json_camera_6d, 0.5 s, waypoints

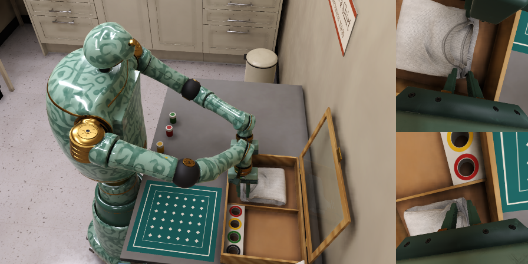R 180 244 1455, 8 83 55, -99 -2 16, 23. L 198 148 1548, 7 90 43, -99 0 16, 23. Base. Camera 1261, -1 -69 -72
{"right": {"position": [0.180, 0.244, 1.455], "rotation": [-0.146, 0.554, -0.820, -0.986, -0.016, 0.165], "gripper": 0.023}, "left": {"position": [0.198, 0.148, 1.548], "rotation": [-0.148, 0.439, -0.886, -0.986, -0.002, 0.164], "gripper": 0.023}, "base": [0.000, 0.000, 0.000]}

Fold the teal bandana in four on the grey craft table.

{"right": {"position": [0.163, 0.225, 1.436], "rotation": [-0.135, 0.629, -0.765, -0.988, -0.026, 0.152], "gripper": 0.023}, "left": {"position": [0.182, 0.129, 1.529], "rotation": [-0.138, 0.490, -0.861, -0.988, -0.009, 0.153], "gripper": 0.023}, "base": [0.000, 0.000, 0.000]}
